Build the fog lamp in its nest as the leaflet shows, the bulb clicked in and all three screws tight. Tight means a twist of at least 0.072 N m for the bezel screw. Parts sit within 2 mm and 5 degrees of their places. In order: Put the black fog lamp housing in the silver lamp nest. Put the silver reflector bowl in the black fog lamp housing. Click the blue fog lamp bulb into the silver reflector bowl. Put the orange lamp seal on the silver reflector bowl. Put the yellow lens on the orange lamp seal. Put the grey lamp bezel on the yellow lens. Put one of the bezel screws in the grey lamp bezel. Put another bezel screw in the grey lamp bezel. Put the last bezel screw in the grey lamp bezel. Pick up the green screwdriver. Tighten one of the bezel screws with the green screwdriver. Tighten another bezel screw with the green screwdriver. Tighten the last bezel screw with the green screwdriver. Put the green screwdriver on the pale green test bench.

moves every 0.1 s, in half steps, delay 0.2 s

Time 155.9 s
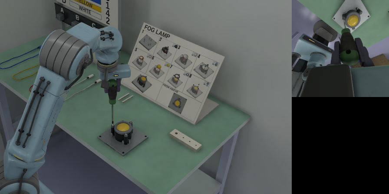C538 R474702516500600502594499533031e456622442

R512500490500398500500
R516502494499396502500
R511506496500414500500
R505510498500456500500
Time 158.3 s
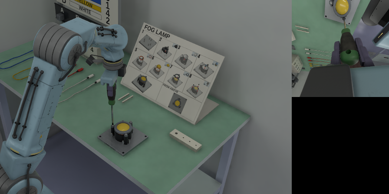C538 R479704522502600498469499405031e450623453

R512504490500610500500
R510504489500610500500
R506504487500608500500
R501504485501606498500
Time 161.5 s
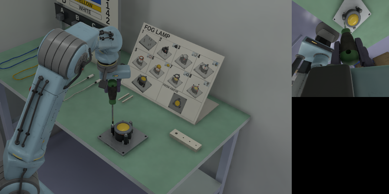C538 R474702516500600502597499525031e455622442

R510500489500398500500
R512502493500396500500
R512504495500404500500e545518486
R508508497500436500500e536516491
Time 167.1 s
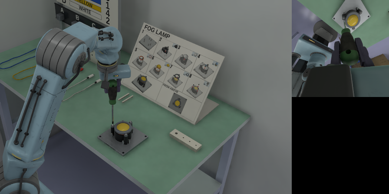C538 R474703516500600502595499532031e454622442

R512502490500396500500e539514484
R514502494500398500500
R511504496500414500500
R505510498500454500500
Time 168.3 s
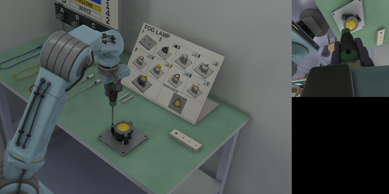C538 R474704515500600502586499551031e457622441

R498504517500604500500
R503504517500606500500
R506504516500604500500
R508504515500604500500
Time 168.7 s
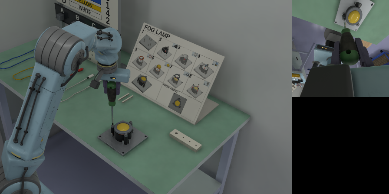C538 R474704518501600502597499476031e453622445

R508504511501602498500
R508504506503574499500
R506504501502532501500
hold
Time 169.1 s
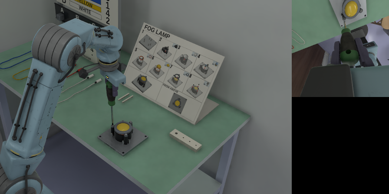C538 R475704521502600500556499417031e450622450

hold
R505504503500532500500e505502504
R509504504500560500500
R511504505500568500500
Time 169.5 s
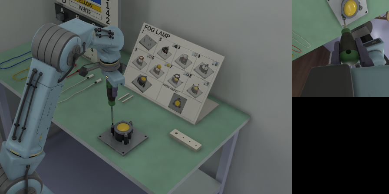C538 R476704521502600501548500412031e450622450

R508504502501564498500
R504504500501542498500
hold
R502504501500508500500
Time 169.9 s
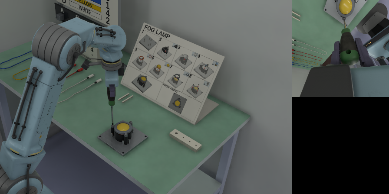C538 R477704522502600500505500400031e450622452

hold
hold
R499504502500494500500
R499502502500486500500
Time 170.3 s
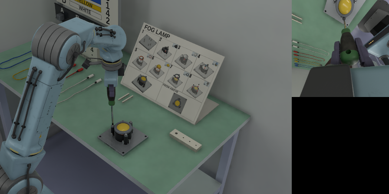C538 R477704522502600499502499400031e449622452

R497502501500484500500
R501500498502488501500
R501496498
R498492499501498498500
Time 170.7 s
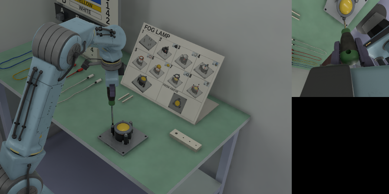C538 R477704522502600499512499401031e450623452

R497490501
R498490499
R500494500
hold
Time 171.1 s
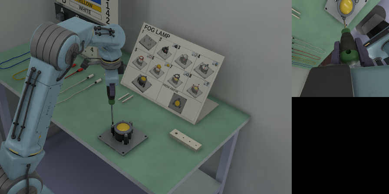C538 R477703522502600500513500401031e449622451

hold
hold
R498498499500482500500
R498494499499462502500
R498492499499436502500
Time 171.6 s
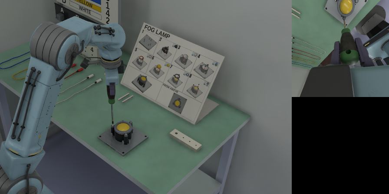C538 R477702522502600500513500401031e449622451

R497494496500414500500e511500486
R501492494500406500500
R510490494500404500500
R519492498500406500500
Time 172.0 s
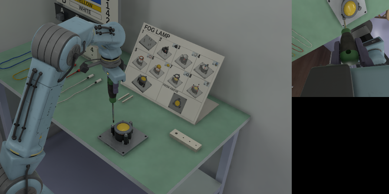C538 R476701522502600501557500418031e450622449

R530496499500406500500
R535498497500408500500e538512490
R538498499500408500500e544516488
R537500498500406500500
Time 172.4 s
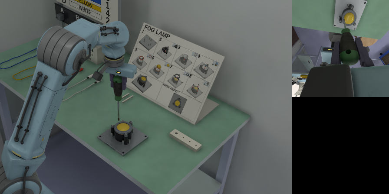C538 R480700521501600502597499476031e455623447

R535504497500402500500
R531506495500404500500
R528506493500402500500
R522504495500404500500
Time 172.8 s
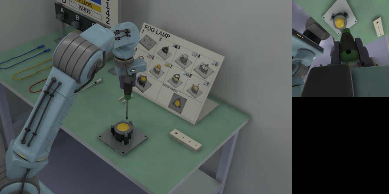C538 R488700520500600502588499547031e464627445

R518504495500406500500e537520487
R512502499500436500500e529514490
R506500496502476501500e511506496
hold
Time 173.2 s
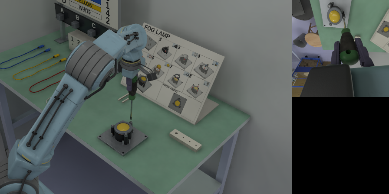C538 R493701519499600501534499594031e472630443

R498500499500500500500
R499500502
R499502502
R498506499
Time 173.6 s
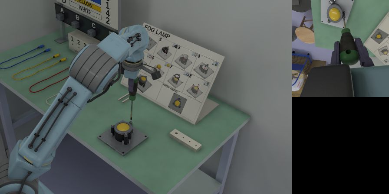C538 R494701519499600501523499597031e473631442

R497510501
R497510501
R500508500
R500508500500502500500
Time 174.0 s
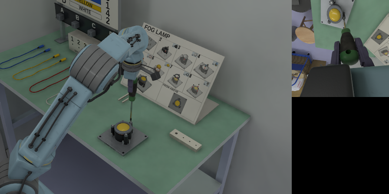C538 R494702519499600501523499597031e473631442

R495506502500534500500
R489506504500574500500
R488506507500594500500
R488506510500598500500
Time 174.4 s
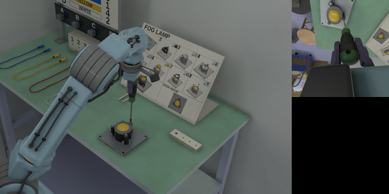C538 R493703519499600501534499594031e473631443

R494506513499598502500
R493506514500602500500
R495506515500600500500e483496521
R499504515500602500500e488498521
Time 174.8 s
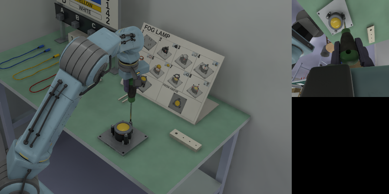C538 R491703521500600502588499548031e466628446

R502504514502604501500e487500522
R504504515500606500500e484500523
R506504514500604500500e488502525
R509504513500606500500e490504524
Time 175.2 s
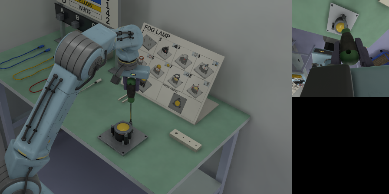C538 R491704524501600502596499472031e463627451

R513504511500606500500
R513504509500608500500
R517504506500612500500
R514504503501612498500
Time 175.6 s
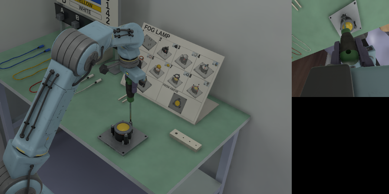C538 R492704527502600500548499412031e460628456

R514504498501610498500
R513504495501608498500
R515504492502610501500e494502508
R512504488502610501500e495500506
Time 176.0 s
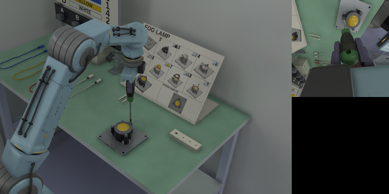C538 R495704527502600499467499406031e457629460

R510506489500610500500e488498505
R506506487500610500500e486496506
R503504486500612500500e483494503
R496504485501606498500e481494502
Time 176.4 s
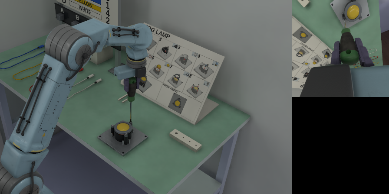C538 R498704525500600498408500460031e455628462

R495504491501568498500
hold
hold
hold
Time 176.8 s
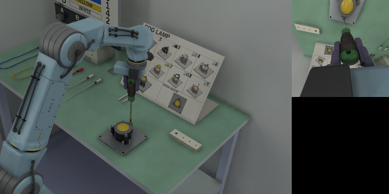C538 R498704523500600498405500530031e451627463

R501498503499494502500
R503492504499482502500
R502490505502446501500
R499492511502410501500
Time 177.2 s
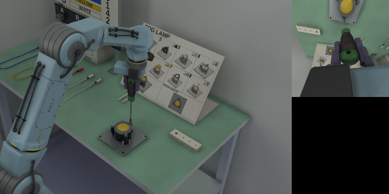C538 R498703523499600498404500529031e451627463

R498496513500398500500
R497500514499396502500
R493500514499392502500
R488500510500390500500
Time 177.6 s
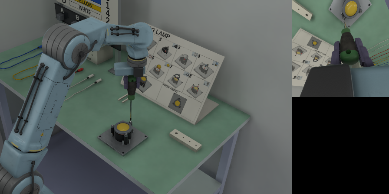C538 R498702525500600499404500472031e453628462

R485500508500388500500
R486500506500388500500e516500486
R486500502500390500500e515500483
R484498497500392500500e511498481
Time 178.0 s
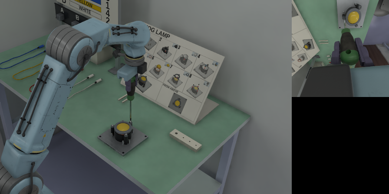C538 R496702527501600499457500410031e456628460

R482498496500394500500
R487500494500392500500
R489500490500396500500
R490500488500398500500
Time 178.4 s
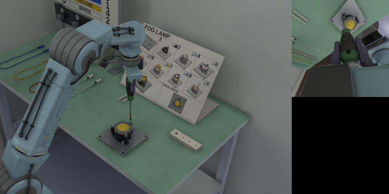C538 R493702527502600501538500408031e459628456

R490500488498398499500
R495500488498398499500
R499500484500398500500e523502476
R503500484499396502500
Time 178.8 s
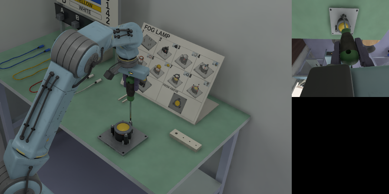C538 R490702525502600501593499463031e461627452

R507498486499398502500
R505498489500398500500
R510500485502398501500
R510502489500400500500
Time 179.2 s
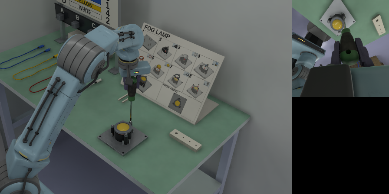C538 R491702522500600501592500540031e466628447

R512502493500400500500
R511506496500424500500e532516489
R505512498500466500500e522512495
R496510503500520500500
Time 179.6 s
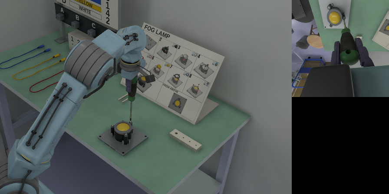C538 R493702519499600501538499593031e471630443

R490504502500568500500
R488504505500592500500
R488504507500598500500
R492502512499600502500
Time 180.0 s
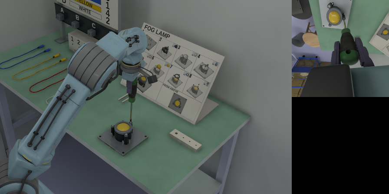C538 R493704519499600502546499589031e471630443

R494502513499602502500
R492504516498604499500
R497504516498604499500e484500523
R499504515500604500500
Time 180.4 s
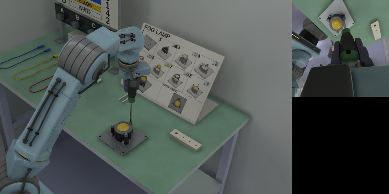C538 R491704522500600502594500533031e465628447

R505504513502604501500
R506504514500604500500
R511504514499604502500
R511504510500606500500
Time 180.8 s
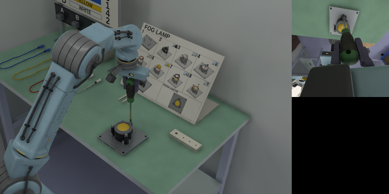C538 R491704525502600502589499455031e461627452

R513504509500608500500
R515504505500610500500e497506519
R514504503500608500500
R516504499500610500500
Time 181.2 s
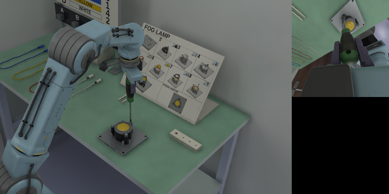C538 R493704527502600500529500404031e458628458

R515504496500608500500
R514504494500610500500
R512504490500610500500
R511504487500608500500
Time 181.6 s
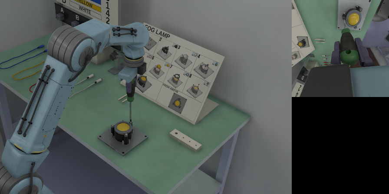C538 R496704527501600498449499414031e456629461

R503504486501608498500e488496501
R501504485501610498500
R500504487500604500500
R499504488502572501500
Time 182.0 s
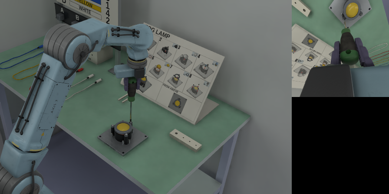C538 R498704525500600498402500480031e453628463

R497504496500530500500
hold
hold
R501498498502492501500
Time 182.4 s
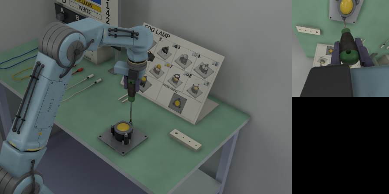C538 R498704522500600499405500532031e451627463

R502492501502478501500
R503490508499444502500
R502492514499410502500
R497498514500396500500
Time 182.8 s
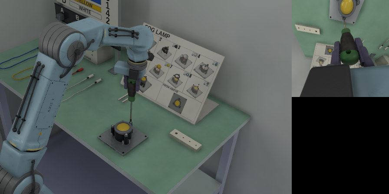C538 R499703523499600499403500526031e451627462

R493500514500394500500
R489498513500392500500
R492500512499390502500
R488498507500388500500e517502488
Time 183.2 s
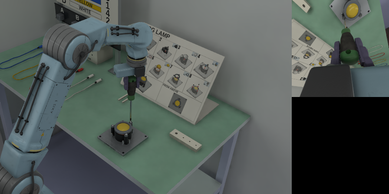C538 R498702526501600499412500453031e454628462

R484500506500388500500e517500484
R484498501500390500500
R485500499500392500500
R485500495500392500500
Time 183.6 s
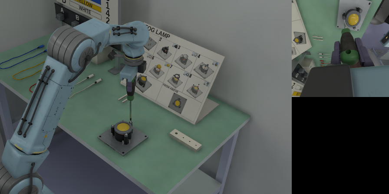C538 R495702527502600499477500403031e457628459

R487500491500392500500
R487500491498394499500
R489500490498396499500
R495500488499400502500e518500477
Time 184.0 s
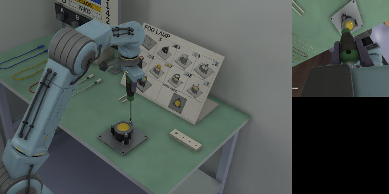C538 R492702526502600501556500417031e459627455

R498500486499398502500e521500475
R499500484500396500500e519500476
R498498486500396500500e519502476
R504498487500400500500
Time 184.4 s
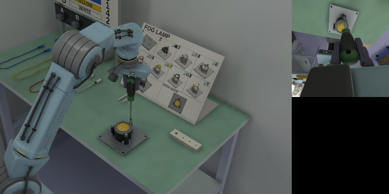C538 R491702524501600501598499481031e462627451

R507500486500400500500
R508500488500398500500
R512502490500398500500
R514502494499400502500
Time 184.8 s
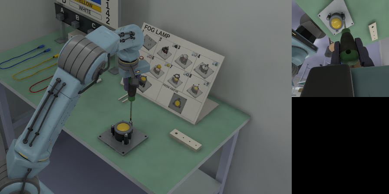C538 R491702521500600502582499557031e466628446

R512506497499426502500
R504512500500468500500
R497510501500518500500
R492504503500566500500e487492505
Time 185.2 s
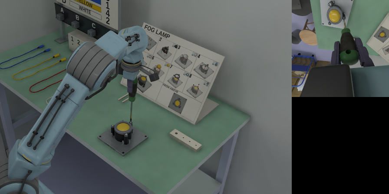C538 R494703519499600501527500596031e472631444

R488504505500592500500
R489504508500600500500
R491504509500600500500
R491504513498600499500
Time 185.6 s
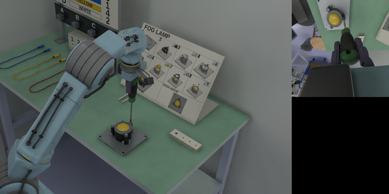C538 R492704520499600502561499579031e470629445

R493504514498602499500
R497504516498602499500e483500521
R500504513500604500500e488502521
R504504515500606500500e487502522
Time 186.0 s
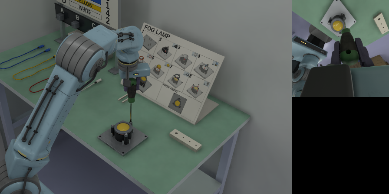C538 R490704523501600502599499515031e463627449

R505504513500604500500
R507504512500606500500
R511504510500610500500
R513504509500612500500
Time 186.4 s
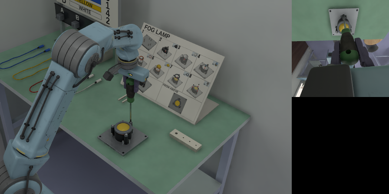C538 R491704526502600501581499441031e460627454

R514504507500610500500
R516504503500610500500
R516504499500610500500e497504514
R516504494502610501500
